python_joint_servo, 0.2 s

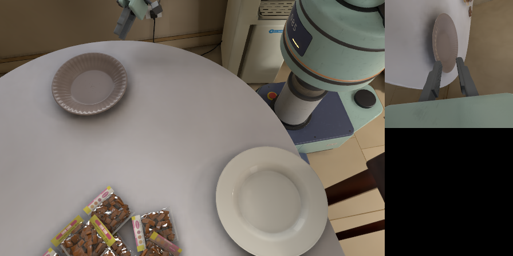R joints 30 66 13 92 88 54 -66, 687 -35 83, 56 73 -39, 23 31 92, 26. Torso joints 149. Camera 612 598 785, -10 -41 -90, -98 19 2
arm.servo_j([0.530, 1.146, 0.220, 1.614, 1.534, 0.938, -1.149])
arm.gripper.move(0.026)
torso.move(0.149)

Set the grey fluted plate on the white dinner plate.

arm.servo_j([0.525, 1.239, 0.233, 1.533, 1.578, 0.922, -1.173])
